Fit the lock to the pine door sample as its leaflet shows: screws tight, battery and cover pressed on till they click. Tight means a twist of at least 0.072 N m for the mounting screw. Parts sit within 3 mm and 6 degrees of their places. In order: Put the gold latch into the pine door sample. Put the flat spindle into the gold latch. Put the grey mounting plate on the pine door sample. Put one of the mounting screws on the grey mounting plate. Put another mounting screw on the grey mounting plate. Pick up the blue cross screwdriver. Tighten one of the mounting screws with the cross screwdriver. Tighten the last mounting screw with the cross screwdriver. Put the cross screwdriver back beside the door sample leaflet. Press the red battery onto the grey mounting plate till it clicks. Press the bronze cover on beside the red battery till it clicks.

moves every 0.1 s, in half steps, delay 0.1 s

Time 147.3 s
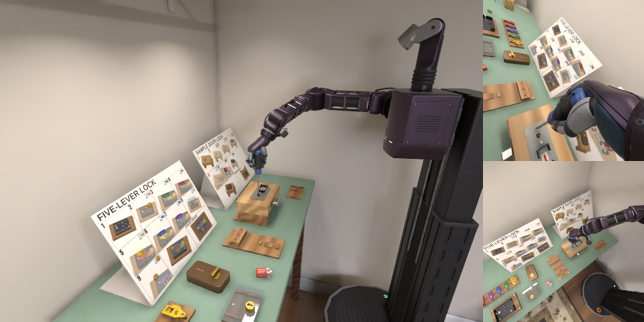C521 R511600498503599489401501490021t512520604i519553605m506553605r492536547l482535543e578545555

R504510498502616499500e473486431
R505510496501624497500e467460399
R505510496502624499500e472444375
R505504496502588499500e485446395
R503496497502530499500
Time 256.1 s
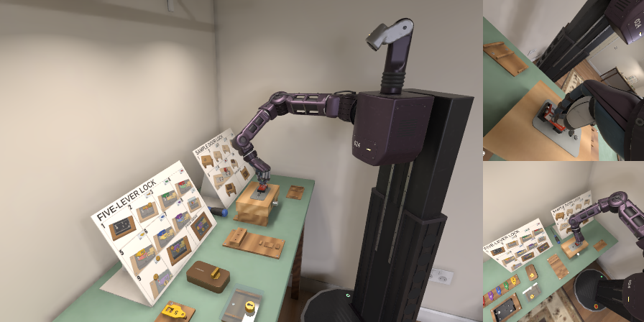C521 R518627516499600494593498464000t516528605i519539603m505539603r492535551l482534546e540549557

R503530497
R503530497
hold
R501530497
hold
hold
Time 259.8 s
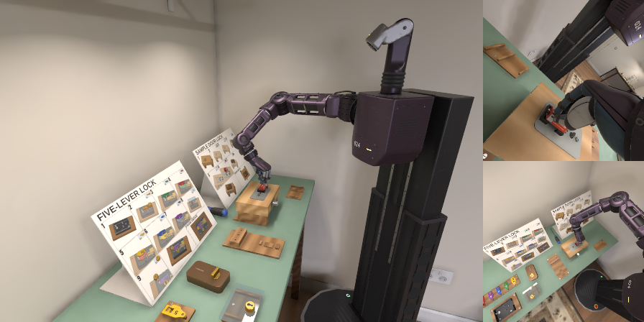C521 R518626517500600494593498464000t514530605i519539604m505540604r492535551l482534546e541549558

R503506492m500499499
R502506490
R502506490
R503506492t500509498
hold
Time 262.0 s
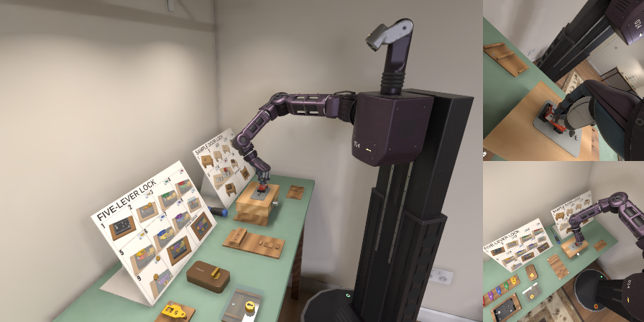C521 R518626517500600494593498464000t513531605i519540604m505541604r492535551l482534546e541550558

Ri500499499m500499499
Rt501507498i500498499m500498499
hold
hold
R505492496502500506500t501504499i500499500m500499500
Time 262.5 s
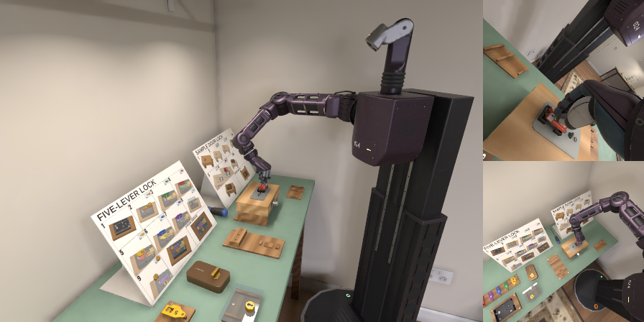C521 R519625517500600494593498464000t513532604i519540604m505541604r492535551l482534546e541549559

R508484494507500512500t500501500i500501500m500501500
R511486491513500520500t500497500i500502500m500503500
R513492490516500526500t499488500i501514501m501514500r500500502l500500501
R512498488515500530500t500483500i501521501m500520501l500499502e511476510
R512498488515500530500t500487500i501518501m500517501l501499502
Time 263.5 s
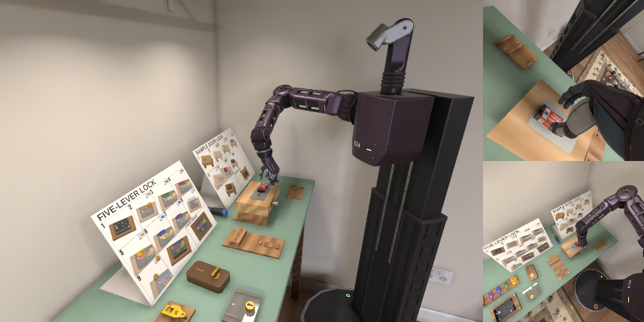C521 R521623514465593513587538467035t513516604i520563605m506563605r492534555l482533550e545542562

hold
hold
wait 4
R499508498501500502500
R497518497502500504500
R493522499502500506500e497518499
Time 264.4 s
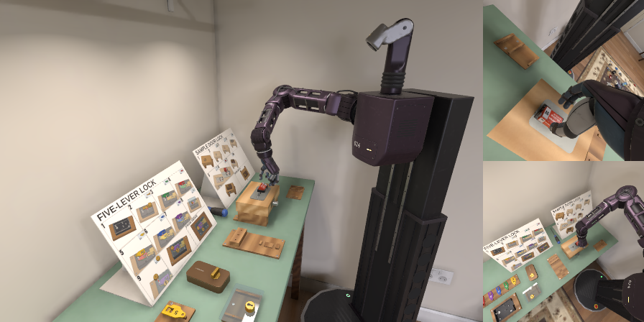C521 R521625514464592514586539468035t513516604i520563605m506563605r492533555l482533550e544543562

R494520501e502520504
R494520502e499518503
R494518501
hold
hold
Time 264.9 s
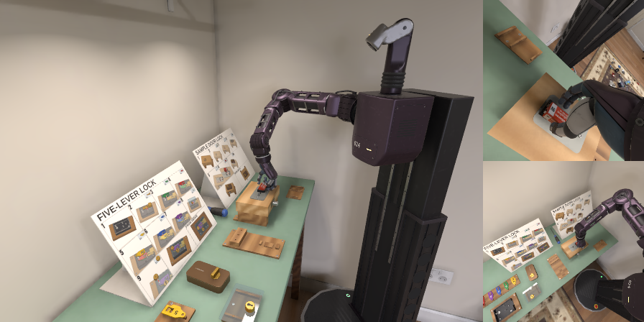C521 R519629514462592514586540467035t513516604i520563605m506563605r492533555l482533550e543547561

hold
R502500499t500505500i500495500m500495500
R502500499
Rt500505500i500495500m500495500
Rt500504500i500495500m500495500
Rt500499500i500495500m500499500
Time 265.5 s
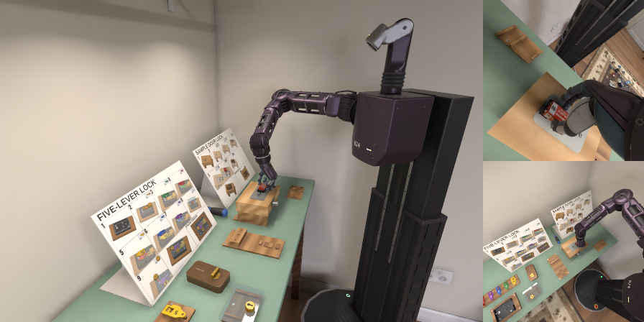C521 R519629514462592514586540468025t513520605i520558605m506558605r492533555l482533550e543547561

Rt499500500i500499500
Rt500507498i499498499m499497498
Rt501513497i499496499m499494498r500500498l500500498
Rl501500498
Ri499495499r500500497
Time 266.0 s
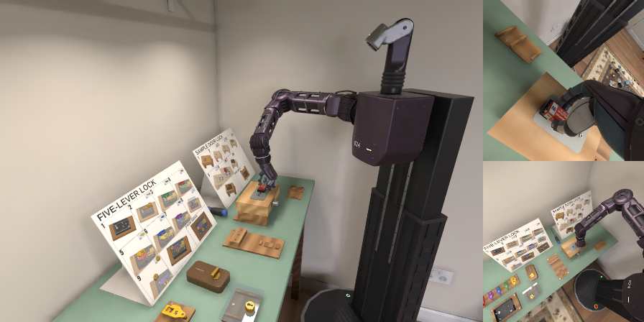C521 R519629514462592514586540468023t513521604i520556605m505557605r492533554l482533549e543547561

Rm500493498l501501498
Rr500500498
Rr500500498l500500498
Rr500500498l500500498
Rt501512497r500500498
R501498497i500495498r500500498l500500498
R501496497499500498500r500501498l500501498
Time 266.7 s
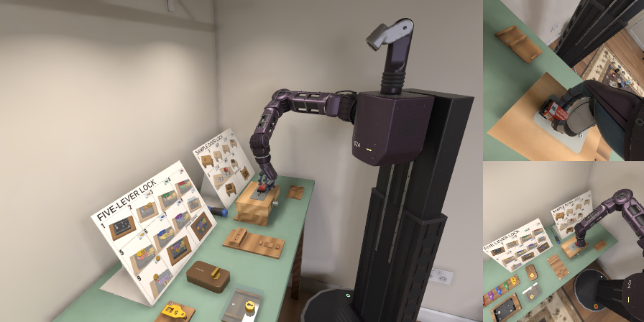C521 R519629514462592514586540468023t513521604i520556605m506557605r492533549l482534544e543547561

R500496496496500491500t501513497m499492497
R498494496495500483500i499494499
R497496497492500477500
R497496499491500473500m500494498r500501499l500501500
R496498500489500470500i499493498
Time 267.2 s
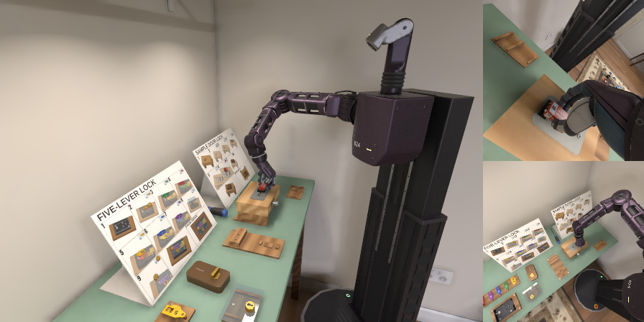C521 R519628514477597509591524466022t513522604i520556605m505556605r492535548l482535543e542548559

R496498500488500468500t501514496
R495500498489500470500r499501499
R495502498488500472500e483510475
R495502498489500474500e478504468
R497502497492500475500e470490456
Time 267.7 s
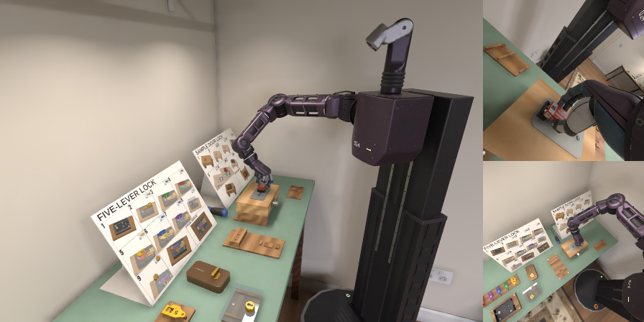C521 R518628514504600498594496465022t514522604i520556605m505555605r491536547l482535543e537551553

R497504497498500479500e467484449
R498504494508500488500e470480450
R498504494515500494500t499514496
R499504494514500498500
R500504496512500502500
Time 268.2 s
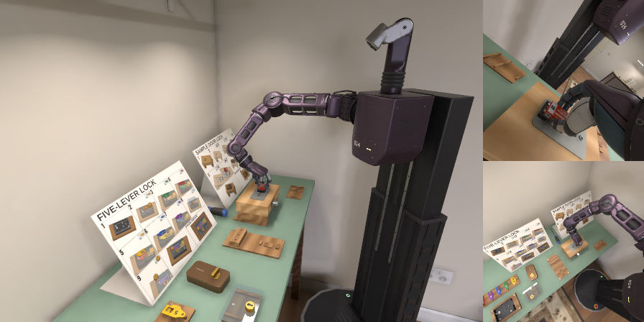C521 R517629514515599503593487464021t514522604i520556605m505556605r491536547l482535543e532548543

hold
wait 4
R501500497500500500500
hold
Rt498514496
R501500497
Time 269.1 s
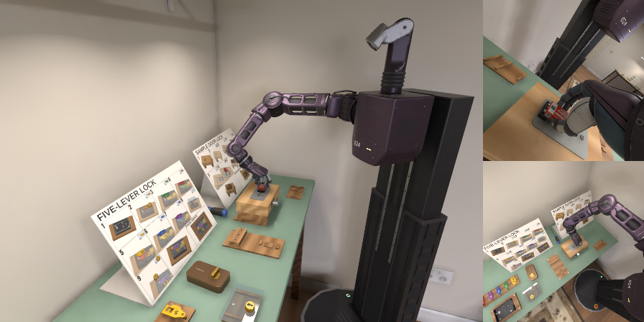C521 R517629514515599505593488464021t513522604i520556605m505556605r491536547l482535543e531547543

Rt499508498i500496499m500497499
Rt500501500i500499500m500499500
Rt500498500i500502500m500502500
Rt500496500i500504500m500504500
Rt500494500i500507500m500507500r500499501l500499501
Rt499495500l500500502
Rr500499505l500499503
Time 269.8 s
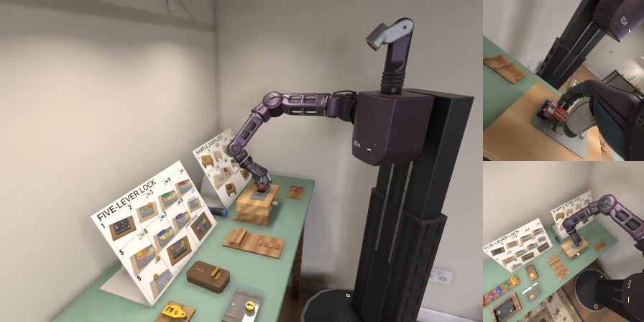C521 R517629514515599506593488464033t514516604i520562605m506562605r491535547l481535544e531547543

Rr500499504l501498505
R502496499
R502488499r500500504l500500501
R504480498499500503500l500500502
R504476498496500511500r500500502
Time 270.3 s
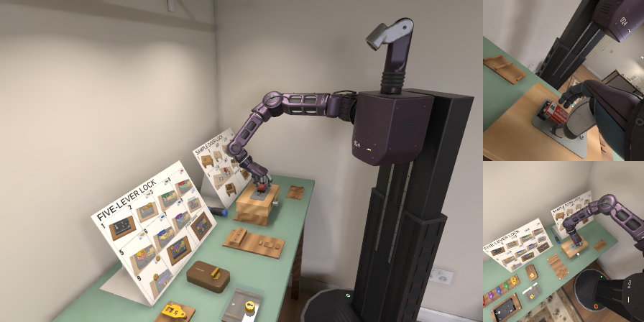C521 R517628514514599506593489464037t513514604i520564605m506564605r491534553l482533548e532546544

R505476502495500518500r500500501
R511484510493502520500r500500501
R513492514492502517500e530496548
R508498508495500509500e520506531
hold
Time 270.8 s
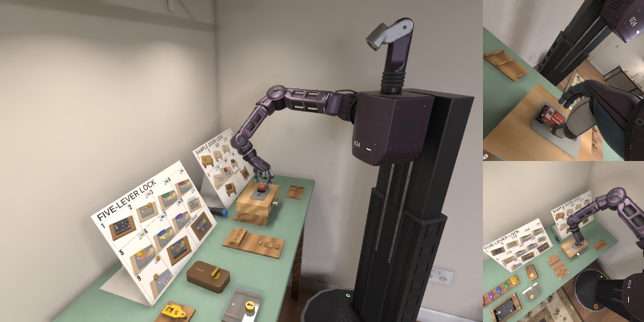C521 R518624516500600500593499464037t513514604i520564605m506564605r491534555l482533550e538543554

hold
hold
Rt500503500i500496500m500497500
Rt500512500i500488500m500488500
Ri500488500
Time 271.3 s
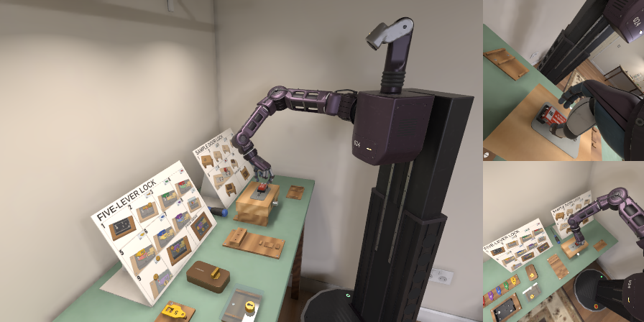C521 R518624516500600500593500464033t513516604i520562605m506562605r491534555l482533550e538543554

Rt500511500i500491500m500489500
Rt500503500i499494500m500495500
Rt500503500m500496500
Rt499500500m500499500
Rt500505499i500497499m500497499r500500499
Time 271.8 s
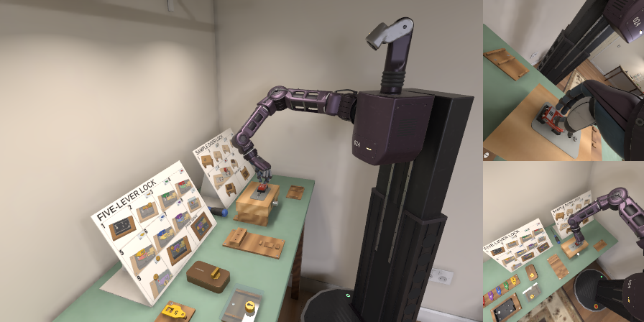C521 R518624516500600500593500464009t513528604i520549606m506549605r491534555l482533550e538543554

Rt500501500i500499500m500499500r501500500
Rt501506499i500497499m499497499r500500499l501500499
Rt500501500i500501500m500501500r500500501l501500500
hold
hold
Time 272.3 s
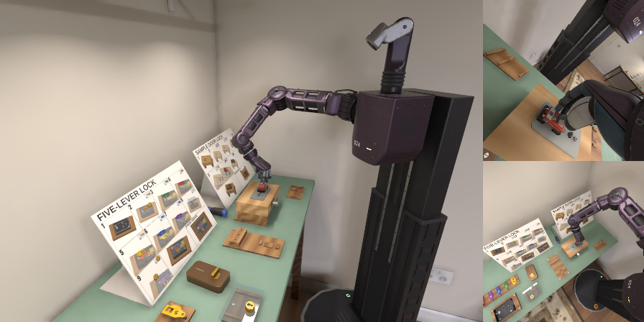C521 R518624516500600500593500464004t513531604i520548605m505548605r492534556l482533550e538543554

R502500499
R501504497
R502510495
R502512495
R501510497
R501510497
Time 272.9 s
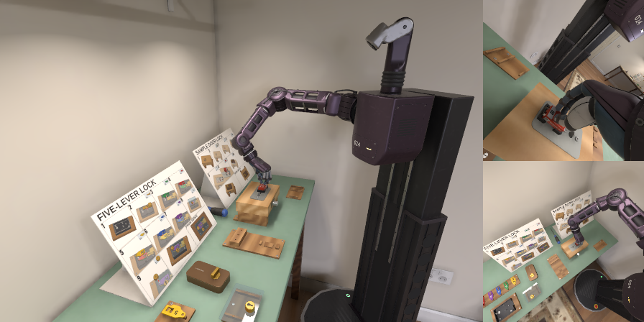C521 R518626516500600500593500464005t513531604i520548605m506548605r492534556l482533550e537544553

R502512499
R501514497
R499516498t499499500
R499518498t500505498i500498499m500498499r500500499l500500499
R502518499t501510497i499495498m499495498r500500497l500500498
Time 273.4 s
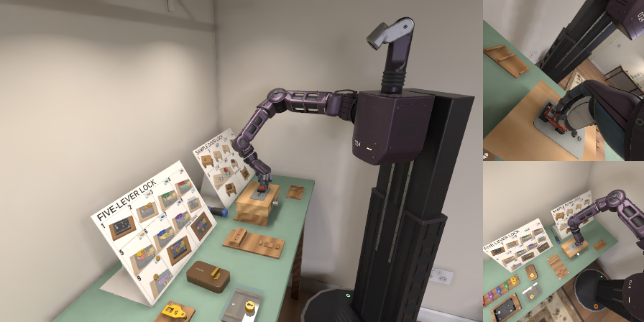C521 R518628516500600500593500464005t513531604i520548605m506548605r492534556l482533550e537545552

R502520499t501514496i499493498m499494498
Rt501514495r500500498l500500498
Rr500500498l501500498
R501500497500500500500t498496502i501505502m501506503r500500502l500500501
Rt498495502i501506502r500500502
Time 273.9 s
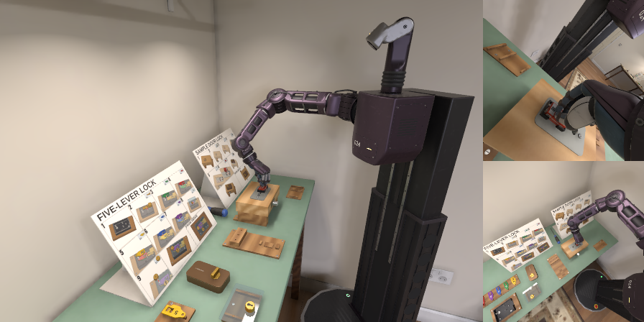C521 R517628516499600500593501464000t514534603i519543604m505542603r492534552l483533547e537545553

hold
Rr500500501l500500502
Ri500504501r500500501
Rt498496501m500503500
R503498501t498486501i501514501m500513501
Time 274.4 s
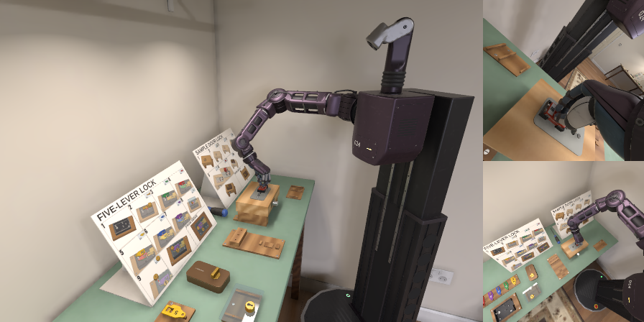C521 R517628515499600500593501464003t513532604i519547605m505547605r492534555l482533550e537545553

R504488500t499471499i500526499m499526499
R507478501t500464499i499538498m500530500
R509472501499500498500t501469498i499531498m500530500
R506476499t501483498i500515499
Ri501504500
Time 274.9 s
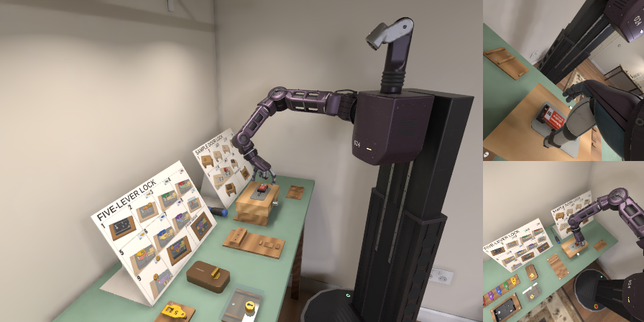C521 R518623516500600500593500464081t513491603i519590604m505588606r492534555l482533550e539543555

R502496499m500502499
hold
hold
hold
R503492497e499488498
R503480497e499476498
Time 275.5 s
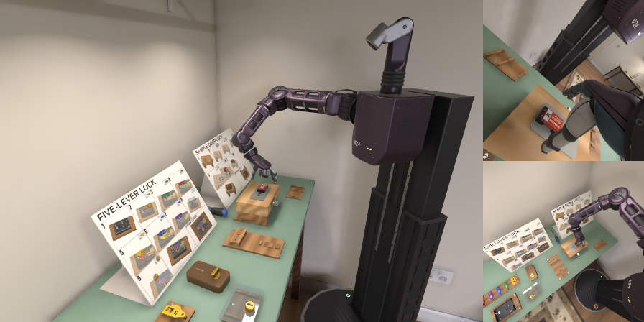C521 R519623516500600500593500464081t513489603i520588605m505590605r492534555l482533550e539542555

R502464499e500464500
R502452499e501458502
R502442499e501450502
R504446498e501452502
R502452499e500454500
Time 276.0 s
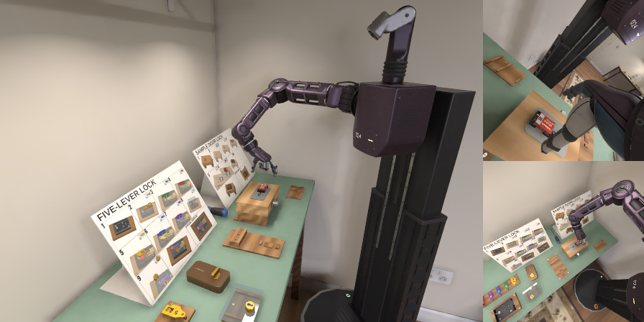C521 R519611516500600500593500464081t513489603i520588605m505590605r492534555l482533550e539530555

R501460497e500462500
R501466497e500468500
R502470499e497470499
R502478499e497474497
hold
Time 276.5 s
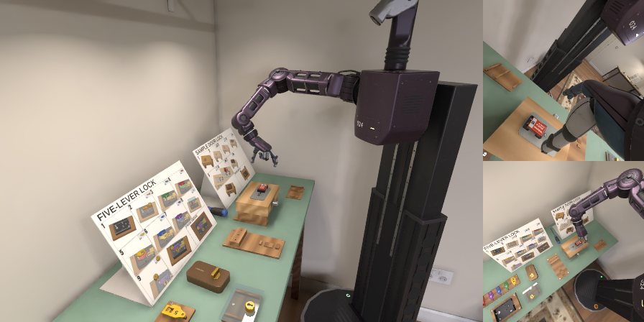C521 R518602516500600500593500464081t513489603i520588605m505590605r492534555l482533550e539521555

hold
hold
hold
hold
hold
hold
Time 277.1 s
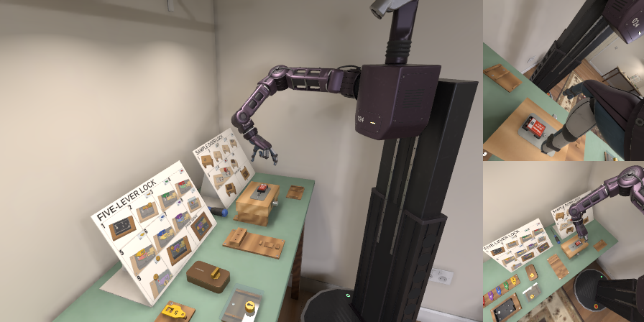C521 R518602516500600500593500464081t513489603i520588605m505590605r492534555l482533550e538521555

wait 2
B502502507
B507508520
B514515537
B519520551
B522525562
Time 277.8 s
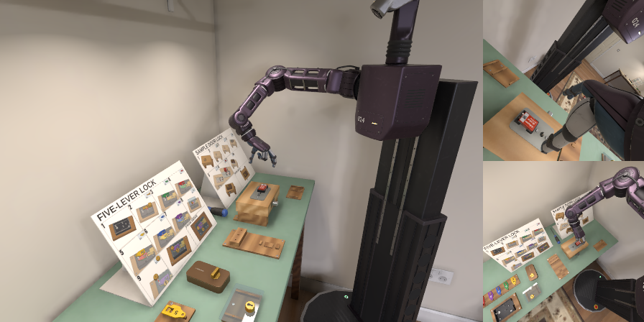C521 R514601503500600499596500471081t513489603i520588605m505590605r492534555l482533550e527521539

B524528568
B524528569
B523526566
B520523557
B516519546
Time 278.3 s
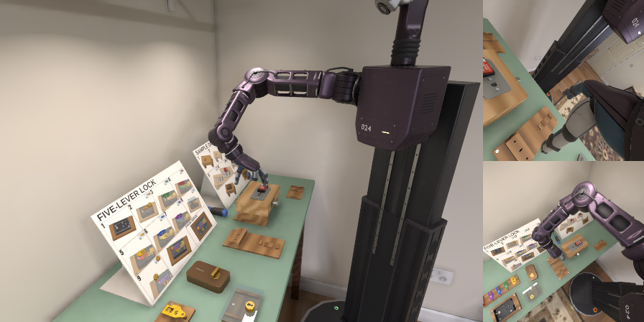C521 R502602456500600500600500495081t513489603i520588605m505590605r492534555l482533550e508521496

B511512531
B505505514
hold
hold
hold
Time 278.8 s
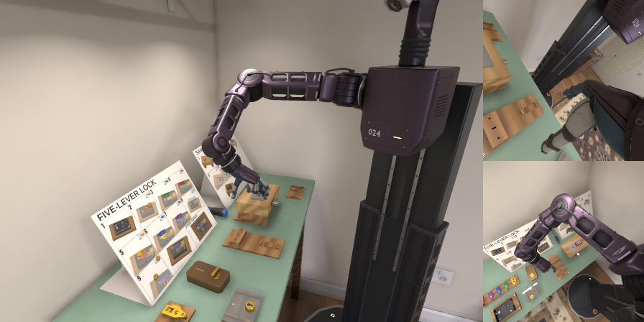C521 R501602442500600500600500503081t513489603i520588605m505590605r492534555l482533550e505521486

hold
hold
hold
hold
hold
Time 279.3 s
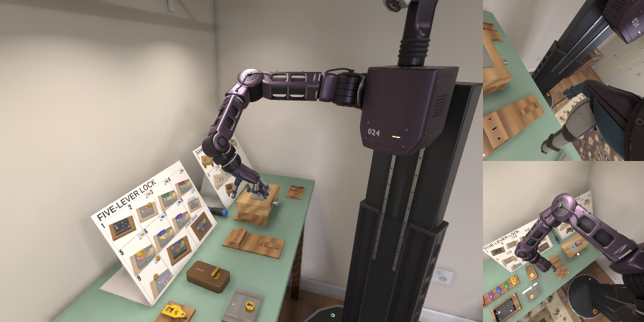C521 R501602441500600500600500503081t513489603i520588605m505590605r492534555l482533550e505521485

hold
hold
hold
hold
R503500497
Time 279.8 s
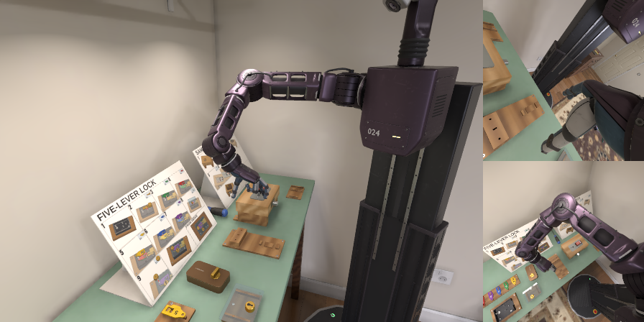C521 R501602442500600500600500503081t513489603i520588605m505590605r492534555l482533550e505521485

R499504494502504504500
R495510485506510508500e498514496
R492518475508516514500e497524493
R487526464511526519500
R484532453510534522500
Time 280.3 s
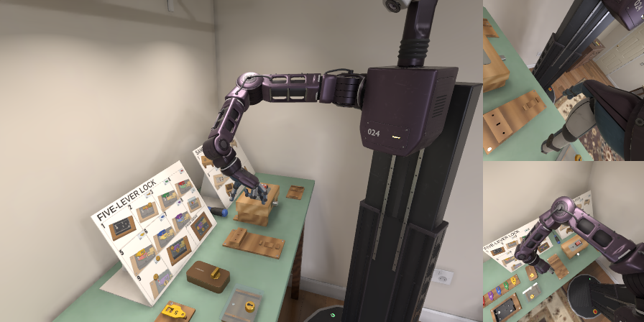C521 R499606437491599506599509491081t513489603i520588605m505590605r492534555l482533550e504524482

R482536443507544525500
R481538436505554526500
R477538432500564524500
R475536428494572522500e508574509
R474534430488580518500e530648544
